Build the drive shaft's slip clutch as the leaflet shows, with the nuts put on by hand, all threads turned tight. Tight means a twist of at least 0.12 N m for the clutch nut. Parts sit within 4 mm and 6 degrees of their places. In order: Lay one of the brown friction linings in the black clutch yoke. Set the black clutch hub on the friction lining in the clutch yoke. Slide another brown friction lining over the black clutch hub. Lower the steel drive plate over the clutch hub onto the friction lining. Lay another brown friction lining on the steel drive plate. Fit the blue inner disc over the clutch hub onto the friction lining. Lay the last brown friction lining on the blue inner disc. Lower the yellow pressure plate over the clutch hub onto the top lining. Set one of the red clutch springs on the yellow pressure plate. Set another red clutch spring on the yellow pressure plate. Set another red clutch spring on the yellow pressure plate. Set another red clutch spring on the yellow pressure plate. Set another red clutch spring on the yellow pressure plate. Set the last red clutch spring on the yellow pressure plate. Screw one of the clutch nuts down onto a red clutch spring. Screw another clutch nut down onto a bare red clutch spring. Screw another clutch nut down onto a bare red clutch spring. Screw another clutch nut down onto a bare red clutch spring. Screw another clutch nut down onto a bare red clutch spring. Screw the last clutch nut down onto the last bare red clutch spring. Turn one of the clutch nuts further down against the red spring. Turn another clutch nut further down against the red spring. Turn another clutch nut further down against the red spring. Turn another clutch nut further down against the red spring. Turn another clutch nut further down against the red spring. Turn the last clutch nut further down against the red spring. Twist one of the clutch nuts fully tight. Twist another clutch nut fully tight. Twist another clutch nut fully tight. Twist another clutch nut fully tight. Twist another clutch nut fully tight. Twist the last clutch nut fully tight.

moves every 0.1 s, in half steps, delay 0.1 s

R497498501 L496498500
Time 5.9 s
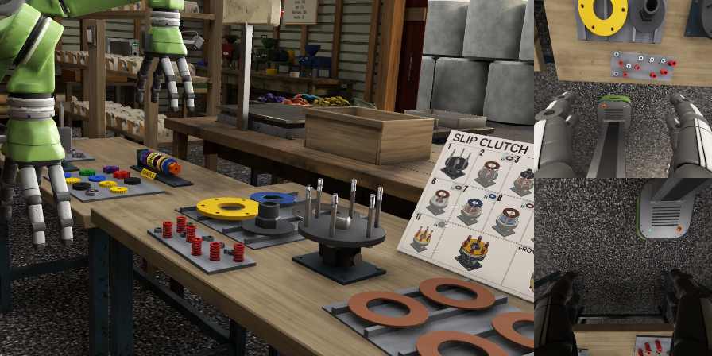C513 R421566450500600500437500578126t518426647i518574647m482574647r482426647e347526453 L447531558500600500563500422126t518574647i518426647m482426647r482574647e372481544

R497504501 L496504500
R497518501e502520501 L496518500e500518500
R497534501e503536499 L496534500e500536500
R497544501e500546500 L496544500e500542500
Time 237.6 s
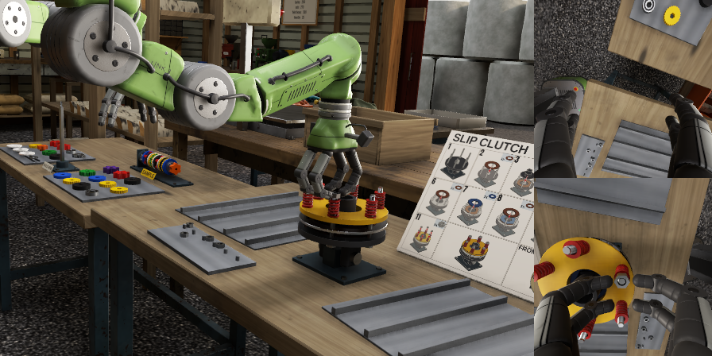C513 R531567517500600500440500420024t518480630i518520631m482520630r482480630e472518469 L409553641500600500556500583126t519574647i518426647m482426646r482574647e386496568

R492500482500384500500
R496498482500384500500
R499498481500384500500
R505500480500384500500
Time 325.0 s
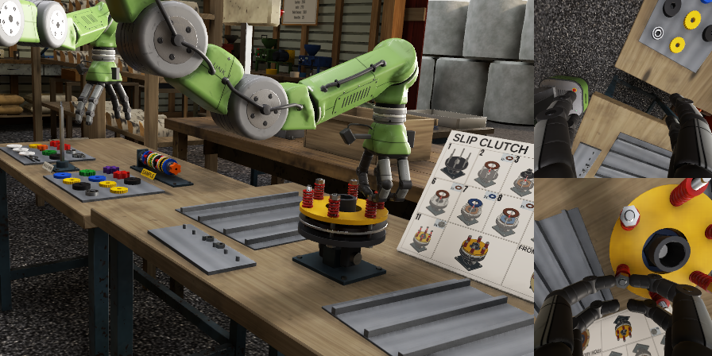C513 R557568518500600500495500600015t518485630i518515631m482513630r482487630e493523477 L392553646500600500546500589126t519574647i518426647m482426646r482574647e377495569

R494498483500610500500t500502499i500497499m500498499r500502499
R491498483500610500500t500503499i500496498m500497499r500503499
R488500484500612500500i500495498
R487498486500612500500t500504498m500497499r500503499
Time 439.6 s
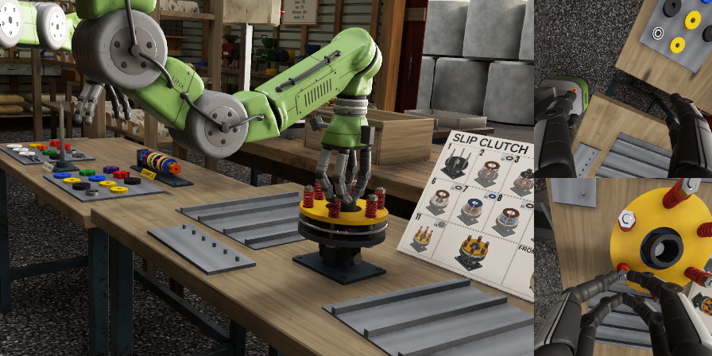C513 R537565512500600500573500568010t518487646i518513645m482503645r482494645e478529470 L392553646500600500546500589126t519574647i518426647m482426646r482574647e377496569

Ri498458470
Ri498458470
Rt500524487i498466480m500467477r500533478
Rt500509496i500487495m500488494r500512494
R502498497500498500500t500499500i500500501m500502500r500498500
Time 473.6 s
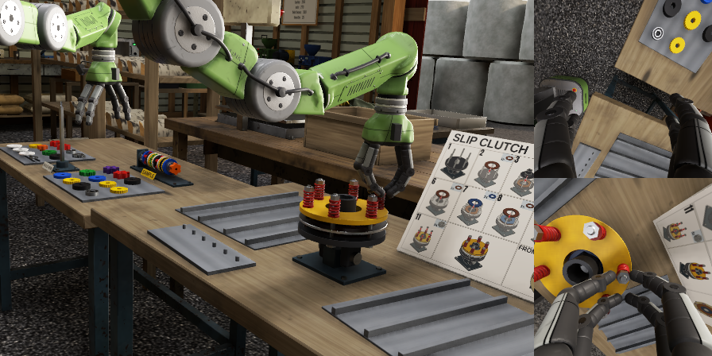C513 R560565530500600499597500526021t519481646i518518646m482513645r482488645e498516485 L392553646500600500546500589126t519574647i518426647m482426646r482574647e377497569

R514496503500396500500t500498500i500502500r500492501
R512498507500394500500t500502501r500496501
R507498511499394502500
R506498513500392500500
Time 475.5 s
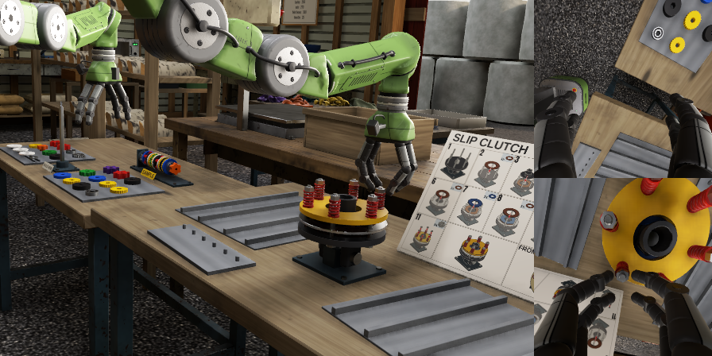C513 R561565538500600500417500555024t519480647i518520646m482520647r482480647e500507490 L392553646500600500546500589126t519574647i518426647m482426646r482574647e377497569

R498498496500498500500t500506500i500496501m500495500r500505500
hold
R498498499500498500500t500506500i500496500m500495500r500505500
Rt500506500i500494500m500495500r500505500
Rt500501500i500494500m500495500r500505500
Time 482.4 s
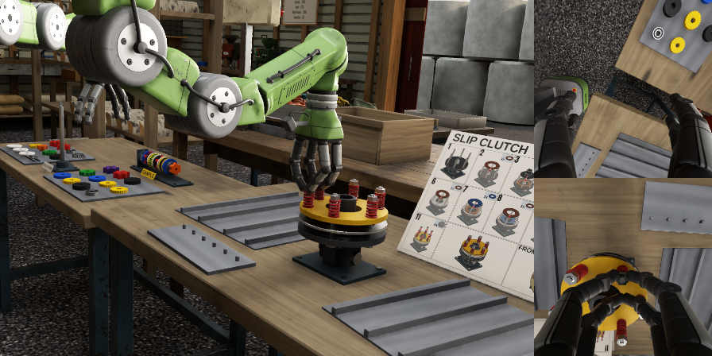C513 R526565531499600500439499579007t520489645i518512646m482505645r482496645e475523477 L391553645501600500546499589126t519574647i518426647m482426646r482574647e377497569

R507498499500512500500
R507498499501504498500
hold
hold
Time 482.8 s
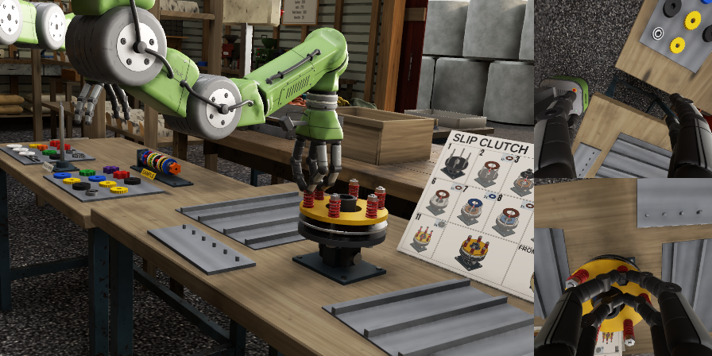C513 R526565531499600500445499583007t520489645i518512646m482505645r482496645e475524477 L391553646501600500546499589126t519574647i518426647m482426646r482574647e378496570

hold
hold
R501500498500500500500
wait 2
Rt499526484i501460469
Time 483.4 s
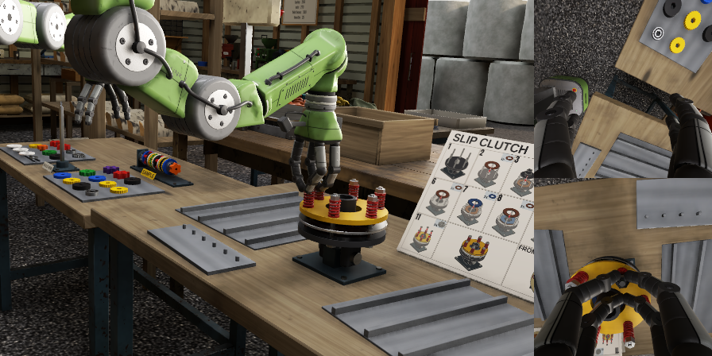C513 R525565530498600500445499584003t520490644i518509645m482505645r482496645e475524477 L391553646501600500546499589126t519574647i518426647m482426646r482574647e378496570

Rt498526484i500461471m500460468
Rt499516491r500542466
Rt499515490i500464472r500541466
R516496500t499512492i500467475m500464471r500538470
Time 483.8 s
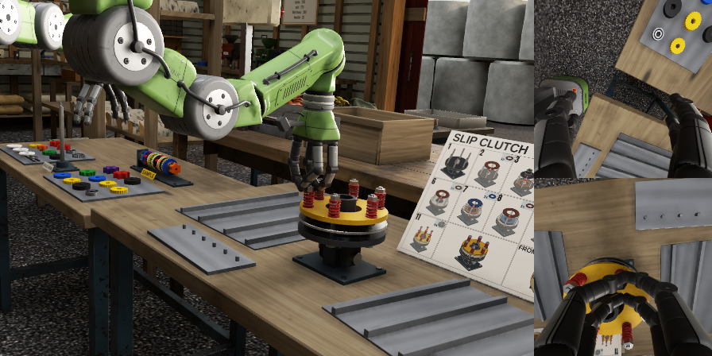C513 R524565531498600500445499584000t520501639i518506644m482505645r482496645e475524477 L391553646501600500546499589126t519574647i518426647m482426646r482574647e378496570

R518496501499496497500t499499498i500482488m500481486r500520485
R518496501t499483505i500506500m500506499r500494498
R518496501500496496500t498476507i500517504m500518502r500481502
R519496499500492496500t498474508i500521505r500481503
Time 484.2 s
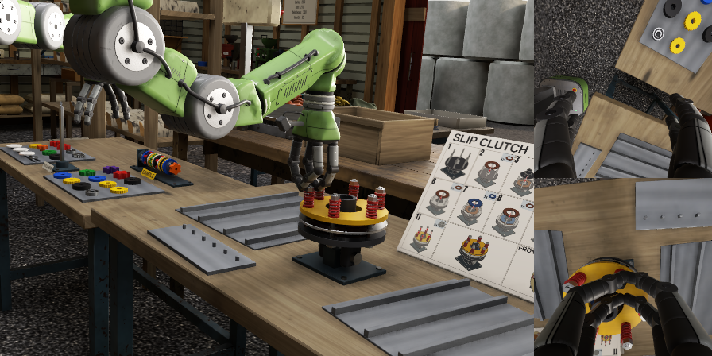C513 R524565531498600500445499583000t521498639i518507643m482507644r482494644e475524477 L391553646501600500546499589126t519574647i518426647m482426646r482574647e378496570

R517500498501486498500t497475508i500516504r500486503
R516504500501474498500t496477508i500505501m500505501r500495501
R502504504500454500500t499496502i500499500m500501500
R491496504500440500500t500506499i500497499m500499500r500501500
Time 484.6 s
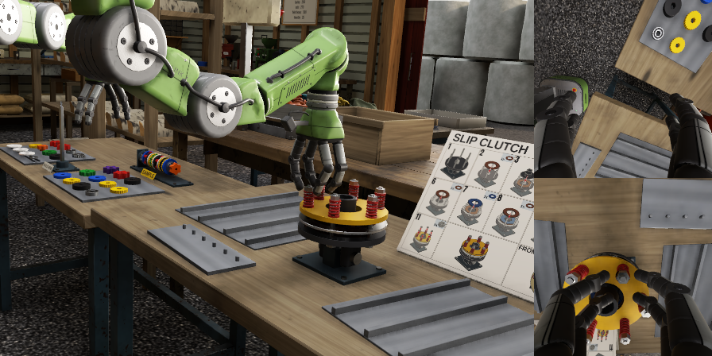C513 R527565532499600500433500574038t518470648i518524648m482522647r482478647e476523478 L393553646500600500546500589126t519574647i518426647m482426646r482574647e378497570

R485494503500436500500t501508498
R486496501501446498500t500506499
R491498500501472498500m500499500r500501500
Rt500502500i500499500
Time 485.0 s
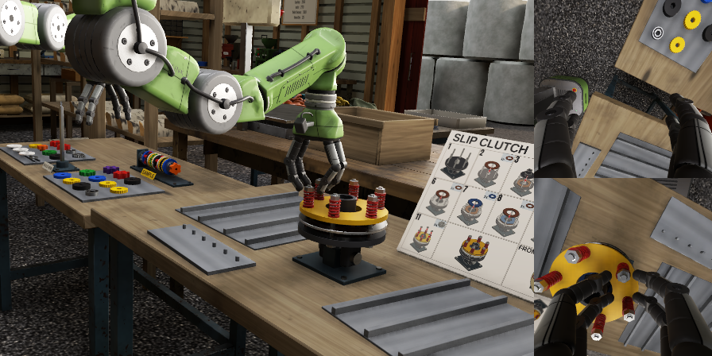C513 R525565533500600500409500541027t518478646i518521647m482521647r482478647e474522477 L391553646501600500546499589126t519574647i518426647m482426646r482574647e377497569

Rm500499500r500501500
R504500498t500501500i500498500m500499500r500501500
R501498498500498500500t500505500i500494500m500495500r500506500
R497498498500492500500
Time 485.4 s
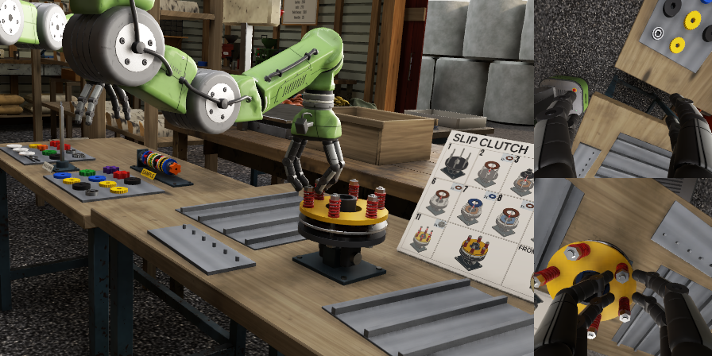C513 R525565533500600500408500540024t518480646i518520647m482520647r482480647e475521478 L392553646500600500546500589126t519574647i518426647m482426646r482574647e377497569

R495498497500490500500t500505500i500494500m500495500r500506500
Rt500505500i500494500m500495500r500506500
Rt500499500i500494500m500495500r500506500
Rt500499500i500499499m500495500r500506500
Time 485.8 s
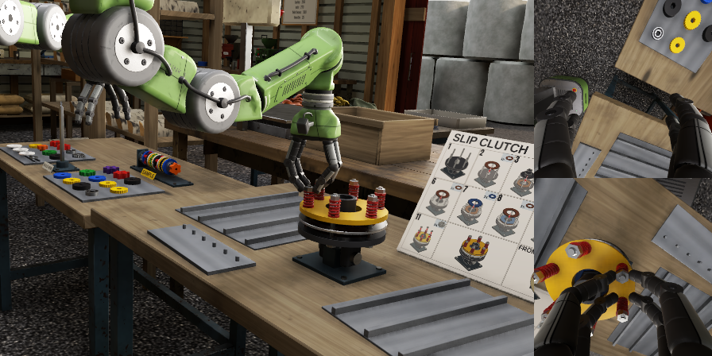C513 R525565533500600500407500536014t518484647i518515648m482514647r482487647e474521477 L392553646500600500546500589126t519574647i518426647m482426646r482574647e377497569

R499500497m500495500r500506500
Rm500495500r500506500
Rm500495500r500505500
R499498497m500495500
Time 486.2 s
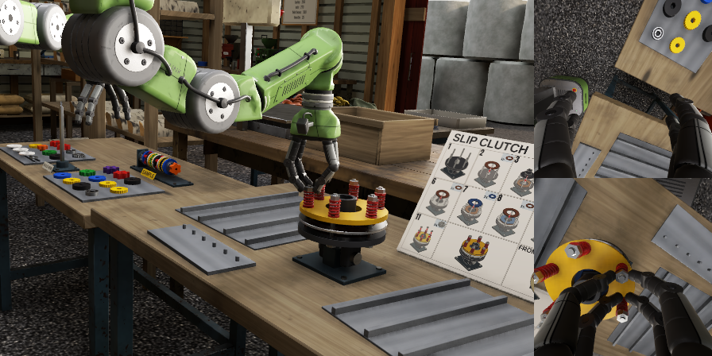C513 R525565533500600500407500536016t518483647i518515647m482509647r482493647e474521477 L392553646500600500546500589126t519574647i518426647m482426646r482574647e377497569

R499498497500506500500t500512495i500483493m500485492r500516491
R502498497500516500500t500525488i500466481m500469479r500532478
R506498494500540500500t500534480i500456468m500458465r500543463
R509498489500576500500m500459467r500542465
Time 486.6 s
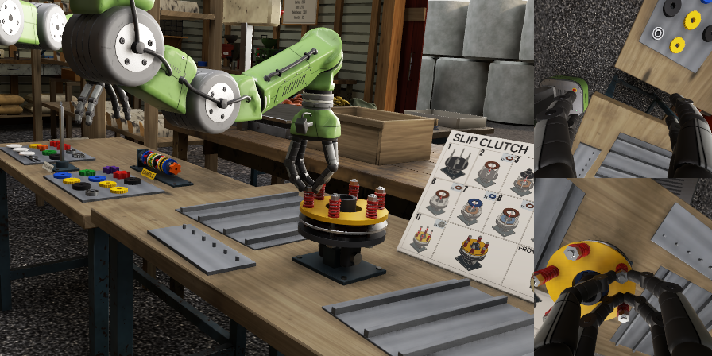C513 R525565533500600500410500544011t518486646i518512646m482506645r482496646e475522478 L392553646500600500546500589126t519574647i518426647m482426646r482574647e377497569

R509498489500586500500i500456468
R505498491500562500500
R506498497501538498500
R512496500501528498500
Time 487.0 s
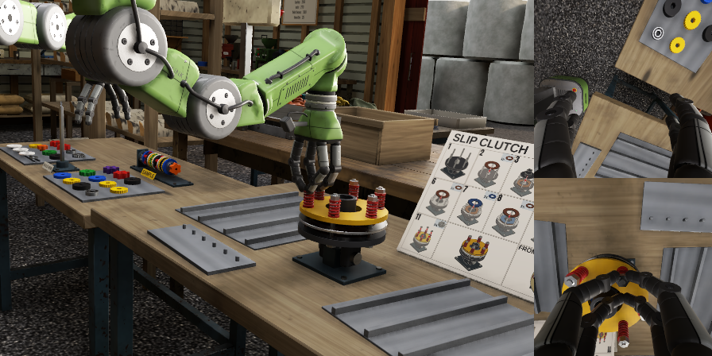C513 R525565530499600500443500582003t519490644i518510645m482505645r482496646e475524477 L391553645501600500546499589126t519574647i518426647m482426646r482574647e377497569

R513496501501526498500
R519496499499526497500
R520496497499520497500t498516490i500463471m500458467r500543465
hold
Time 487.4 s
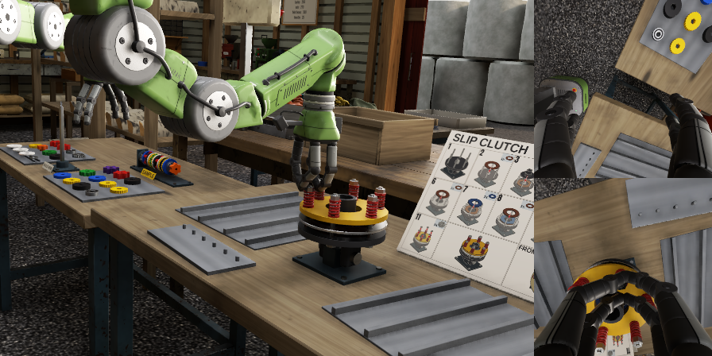C513 R524565531498600500461500592000t520501639i518505644m482505645r482496646e475525477 L391553646501600500546499589126t519574647i518426647m482426646r482574647e378496570

Rt498490508i500505503m500499502r500500501
R519496499501500498500t498491508m500499501
Rt498492507
Rt497494504i500497499m500496498r500504498
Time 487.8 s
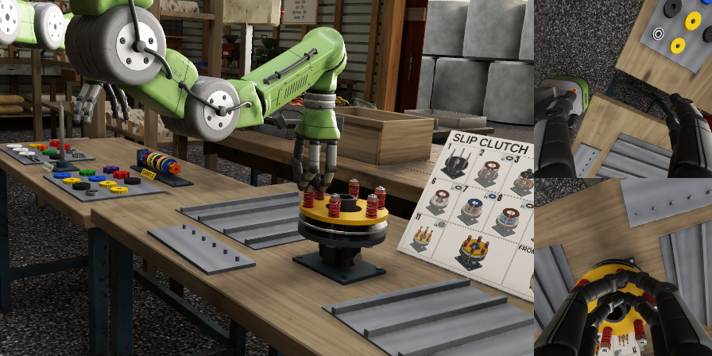C513 R525564531498600500464499593000t521501642i518511647m482507647r482494648e476524477 L391553646501600500546499589126t519574647i518426647m482426646r482574647e378496570

R504504498500500500500t497505498i500476489m500477488r500523488
R504504498t496516490i500460474m500462473r500538473
Rt497523483i500453463m500455462r500545462
Rt497522484i500455464m500456463r500544463
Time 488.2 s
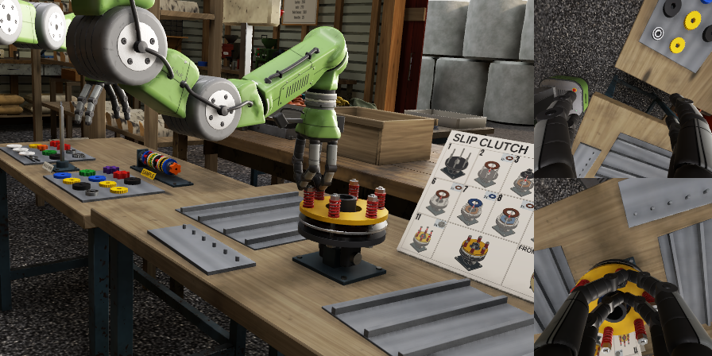C513 R525565531497600500465499594000t521501642i518509647m482505646r482496647e476524477 L392553646500600500546500589126t519574647i518426647m482426646r482574647e378496570

Rm500456464r500545462
Rt497520485i500456464m500457464r500544462
R501500498500500500500t497519485i500457465m500458464r500543463
Ri500458465r500542463
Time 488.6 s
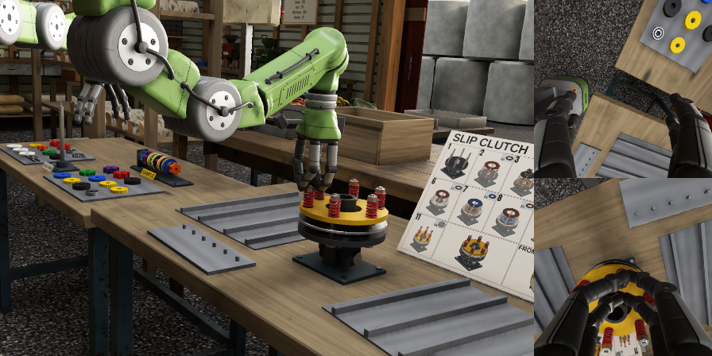C513 R525565530497600500465499594000t521502641i518509647m482505646r482496647e475525477 L391553646501600500546499589126t519574647i518426647m482426646r482574647e378497570

Rt498518485m500459464r500540463
Rt498517485i500459465m500460464
R499498497500500500500t498516486i500460466m500461464r500539464
Ri500461467m500462465r500539465
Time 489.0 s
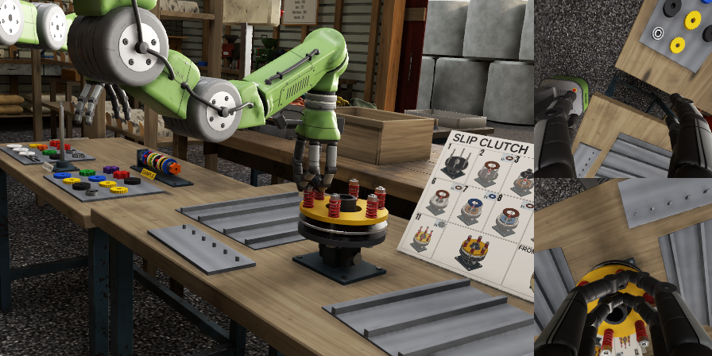C513 R524565530497600500466499594000t520501639i518507646m482504645r482495645e475525477 L392553646500600500546500589126t519574647i518426647m482426646r482574647e377497569

Rt499516486i500463468m500463466r500538465
Rt499515486i500464469m500464467r500537466
Rm500465468r500536467
R504498498501498498500t499512489i500468474m500468472r500532471
R513498498500494496500t500499498i500485490m500486489r500515488
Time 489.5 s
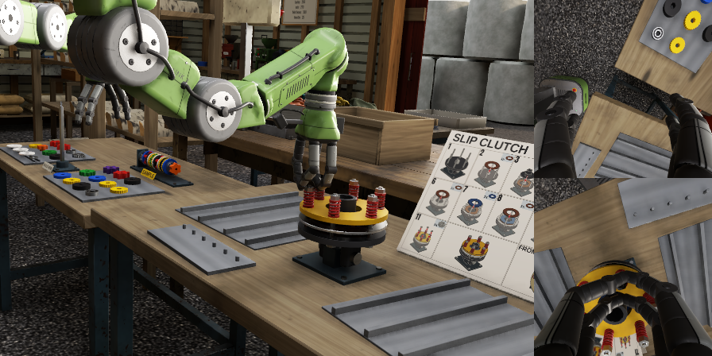C513 R524565530497600500465499594000t520499637i518506644m482505642r482496643e475525477 L392553646500600500546500589126t519574647i518426647m482426646r482574647e377497569

R517498498501492494500t500481505i500510502m500511501r500489501
R518498496500494496500t499475507i500521506m500523505r500477505
R515498497501494498500t498477507i500522506
R507502499500490500500t498482504i500509503m500513503r500488503
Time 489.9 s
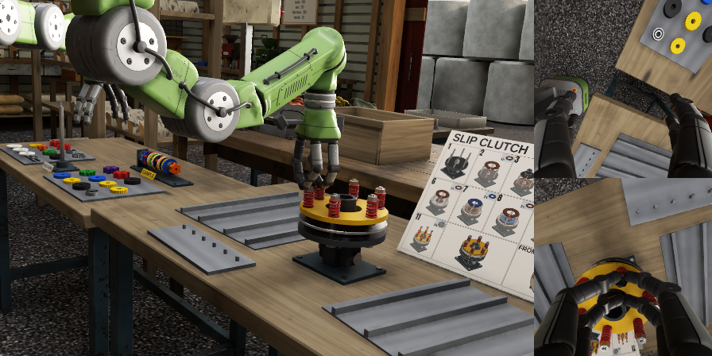C513 R526565531500600500461500592022t520480642i518518647m482517644r482483645e476525477 L391553646501600500546499589126t519574647i518426647m482426646r482574647e377497569

R499500502500466500500t499502499i500488495m500489496r500511496
R490498506500426500500t500493501i500499499m500504500r500497500
R483496509500396500500t500502501i500501499m500501501r500499501
R482496508500386500500t500504502m500504503r500496502
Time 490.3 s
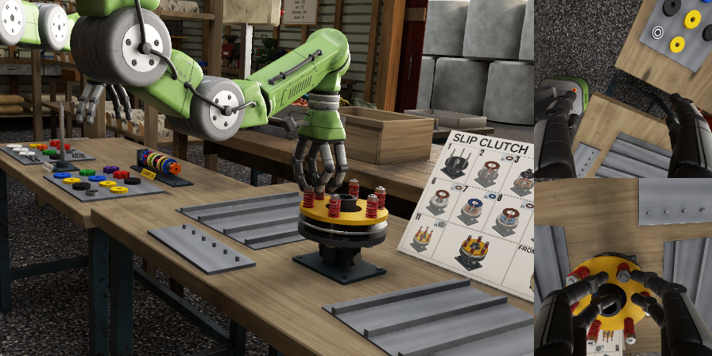C513 R526565532500600500429500571032t518471644i518519647m482521645r482480645e475523477 L392553646500600500546500589126t519574647i518426647m482426646r482574647e377497569

R484500504500384500500t500507501i500501500m500500501
R483500502502384501500t500506501m500498500r500502500
R483500497502384501500t500505498i500485495m500488496r500512496
R483500493500384500500t500517493i500468485m500469486r500530486
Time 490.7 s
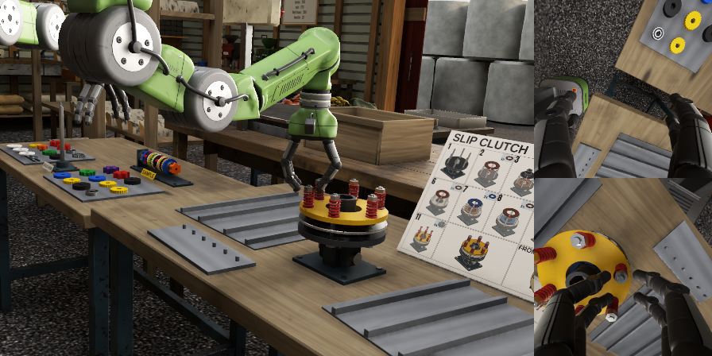C513 R522565533499600500400499492028t518477646i518521647m482523646r482478646e472520476 L392553646500600500546500589126t519574647i518426647m482426646r482574647e377497569

R486498492500406500500t500501501i500501501m500500501r500500501
R493496496500450500500t500503500i500494498m500497500r500503500
Rt500513496i500481491m500490496r500510496
Rt500513496i500481492m500485494r500515494
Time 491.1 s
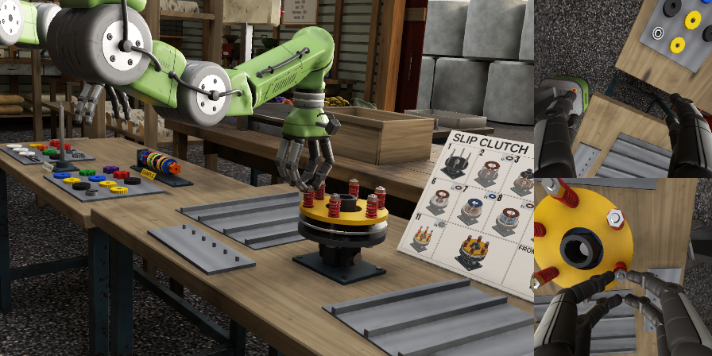C513 R520565533500600500419499441014t519482645i518512645m482512644r482489643e471518475 L392553646500600500546500589126t519574647i518426647m482426646r482574647e377497569

Rt500505499i500492498m500498500r500502500
R500500496500496500500t500506498i500489496m500498500r500502500
R499500495502488501500t500511496i500481492m500491496r500509496
R499500497502486501500i500480491m500490495r500510495
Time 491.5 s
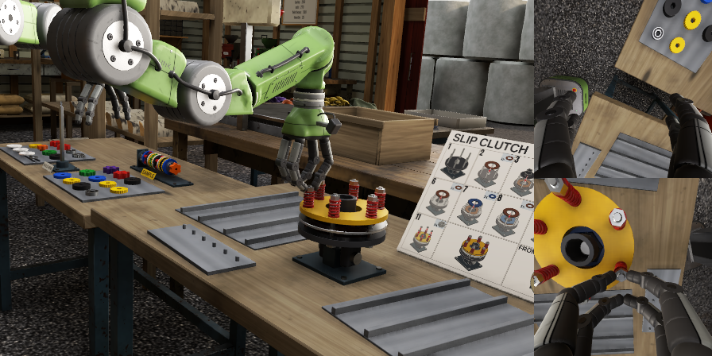C513 R520565532500600499421499439012t519484645i518512645m482507642r482494642e471518475 L392553646500600500546500589126t519574647i518426647m482426646r482574647e377497569

R499498497500492500500t500514495i500479491m500488495r500512495
Rt500517493i500475487m500484492r500516492
R501500498t500520491i500471484m500480489r500520489
Rt500523489i500467480m500476486r500523486
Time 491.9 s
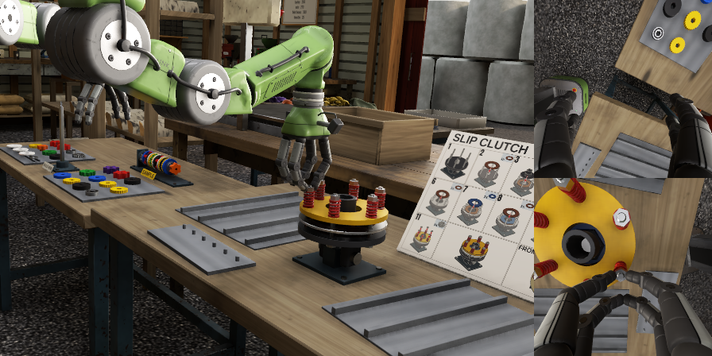C513 R520564532499600500424499435011t519484645i518511645m482506642r482495642e471518475 L392553646500600500546500589126t519574647i518426647m482426646r482574647e377497569

Rt500526486i500463476m500473482r500527482
Rt499528484i500460472m500469479r500530479
Rm500469478r500530478
R503508499500504500500i500462472r500531478
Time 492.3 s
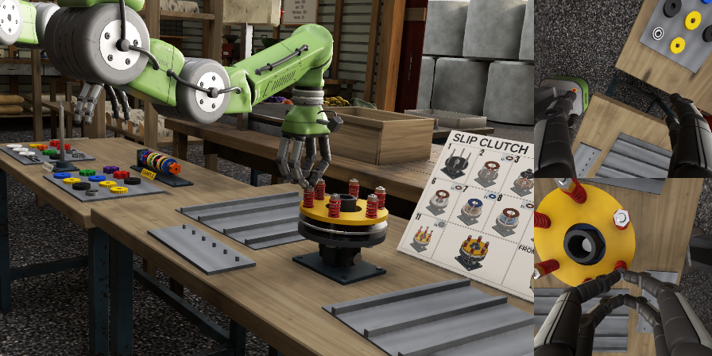C513 R520564532500600500424500435003t519490643i518509644m482505642r482496642e471518475 L391553646501600500546499589126t519574647i518426647m482426646r482574647e377497569

R503508499500514500500t500524485i500461471m500468477r500531477
R506508501502538501500
R512508502502574501500
R512508502501582503500
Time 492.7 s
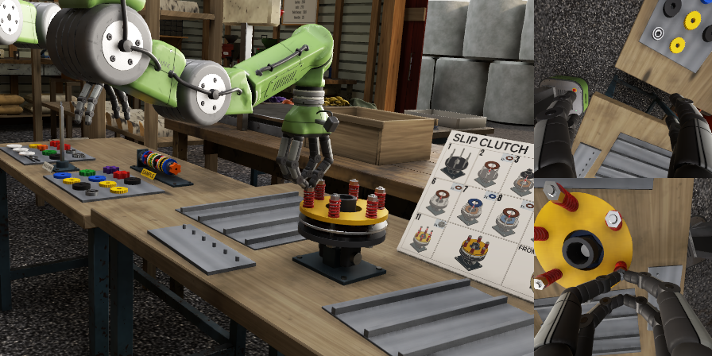C513 R521563533500600500408500461004t517489643i518509644m482505642r482496642e472519476 L391553646501600500546499589126t519574647i518426647m482426646r482574647e377497570

R512508500499558502500
R509510496500534500500
R507510492500524500500
R507510492502522501500
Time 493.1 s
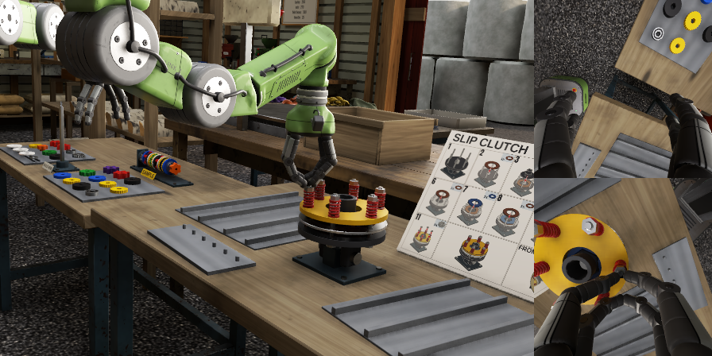C513 R522563534500600499400500490004t517489644i518509644m482505642r482496642e473520478 L391554646501600500546500589126t519574647i518426647m482426646r482574647e377497569

R507510492502522501500
R506510490500522500500
R506510490500522500500
R504510489500518500500
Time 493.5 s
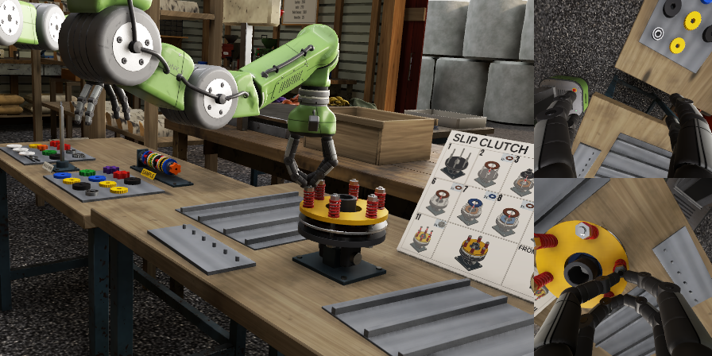C513 R523563535500600500400500506003t517489643i518508644m482505642r482496642e474520478 L391554646501600500546500589126t519574647i518426647m482426646r482574647e377497569

R502510488500510500500
hold
hold
hold
R500500496500500500500
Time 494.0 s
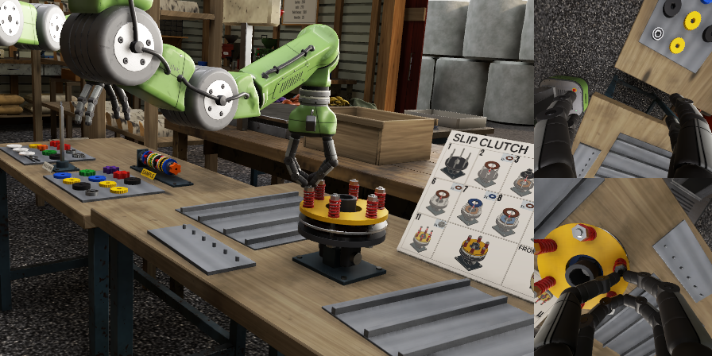C513 R523563535500600501400500509003t517489644i518508644m482505642r482496642e474521478 L391554646501600500546500589126t519574647i518426647m482426646r482574647e377497569

hold
R502500492
hold
Ri500463472
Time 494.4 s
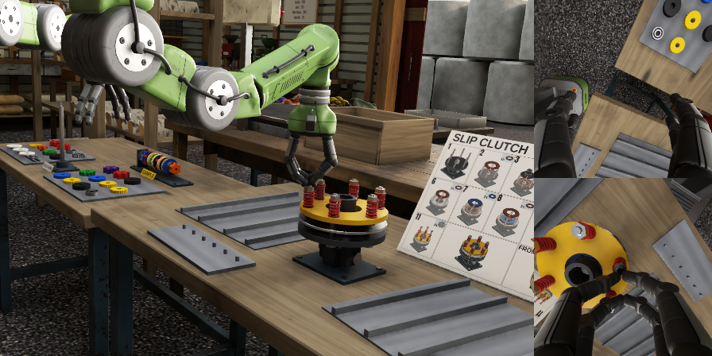C513 R523563536500600501400500509001t517490643i518507644m482505642r482496642e474521478 L392554646500600500546500589126t519574647i518426647m482426646r482574647e377497569

R502504488t501521488i500468477m500473482r500527482
R504508481t501509496i500485491m500490494r500510494
R504510481497500501500t501495502i500506501m500510503r500490503
R504512481497498501500t501491504i500513503m500516505r500483505
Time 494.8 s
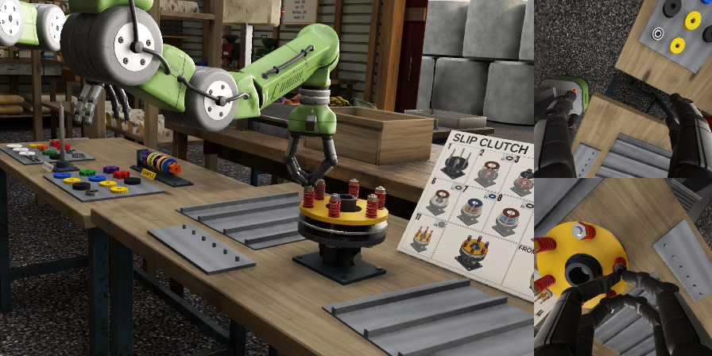C513 R523563535500600501400500509002t517490643i518508644m482507642r482494642e474521478 L391554646501600500546500589126t519574647i518426647m482426646r482574647e377497569

R501510482497494501500t501489503i500515503m500515504
R498508487499488502500t501489504i500513503
R495504497500468500500
R488500500500438500500t501500500i500501500m500501500r500499500
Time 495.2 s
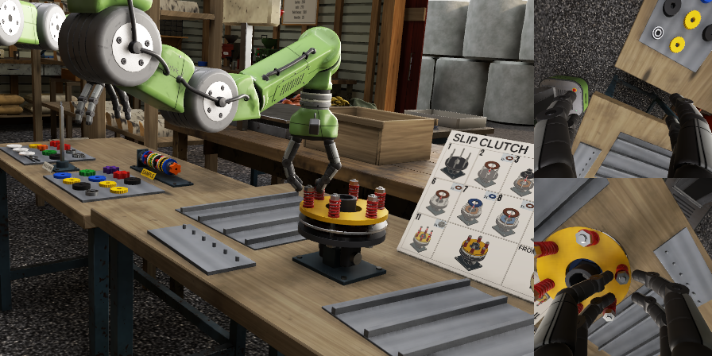C513 R523565533500600500400500497029t518478648i518523647m482521646r482479647e473521477 L392553645500600500546499589126t519574647i518426647m482426646r482574647e378497569

R485498498500418500500t500502499i500497500
R485496494500414500500t500503499m500499500r500501500
R491498492500438500500
R496500495502472501500r500501500
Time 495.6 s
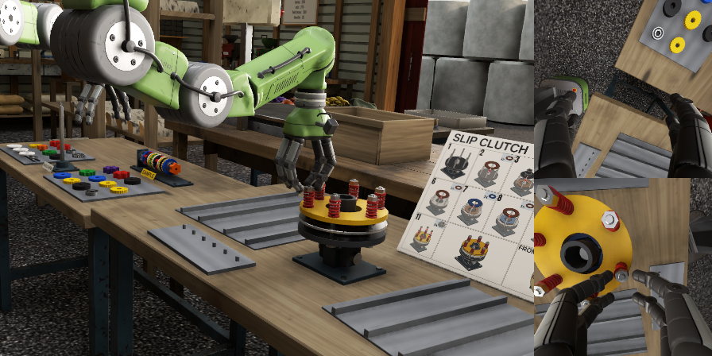C513 R520565533500600499417499444024t519480647i518520647m482521646r482479647e471519475 L392553646500600500546500589126t519574647i518426647m482426646r482574647e377497569

Rm500499500
R502500497500500500500
hold
hold
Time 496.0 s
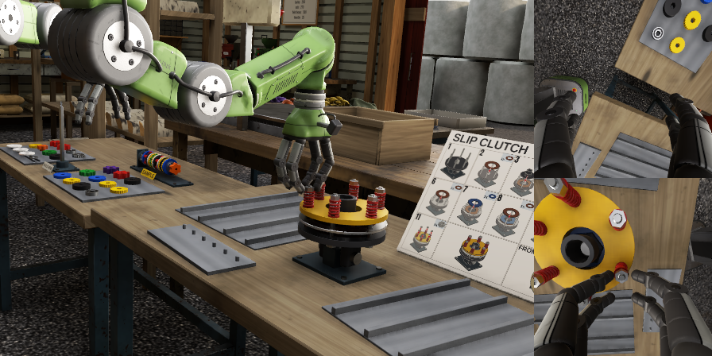C513 R521565532500600500419499441023t519480647i518520647m482520646r482480647e471519475 L392553646500600500546500589126t519574647i518426647m482426646r482574647e377497569

hold
hold
R498498499
hold
hold
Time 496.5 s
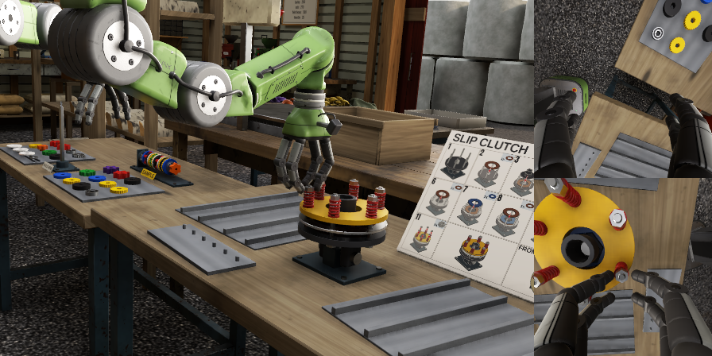C513 R520565533500600500419500441023t519480647i518520647m482520646r482480647e471519475 L392553646500600500546500589126t519574647i518426647m482426646r482574647e377497569

Rt500501500i500499500r500501500
R499500497500498500500t500505500i500494500m500496500r500505500
Rt500505500
R499498497500498500500t500505500i500494500m500495500r500505500
Rt500500499i500494500m500495500r500505500
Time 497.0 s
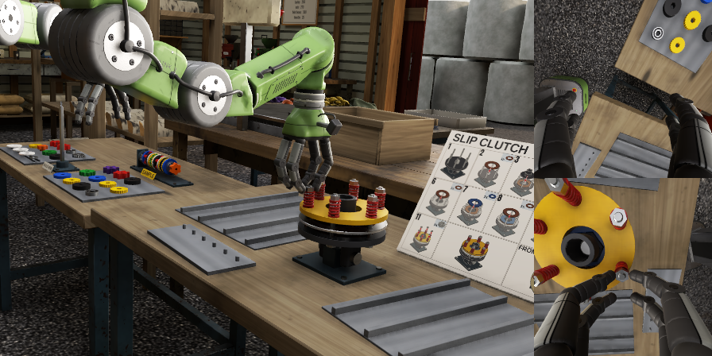C513 R520565533500600500420499441016t519484647i518515647m482517646r482484647e471519475 L392553646500600500546500589126t519574647i518426647m482426646r482574647e377497569

Ri500499499m500495500r500505500
Rm500495500r500505500
Rm500495500r500505500
Rt500499500m500495500r500505499
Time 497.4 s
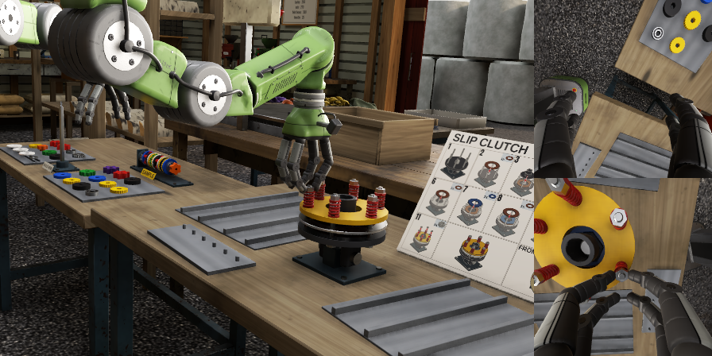C513 R520565533500600499420499440016t519483646i518515647m482511646r482489647e471519475 L392553646500600500546500589126t519574647i518426647m482426646r482574647e377497569

Rm500495500r500506500
R499498497500502500500m500495500
R501498498500510500500t500506498i500490496m500492496r500508496
R504500500500526500500t500519492i500473486m500475484r500525484
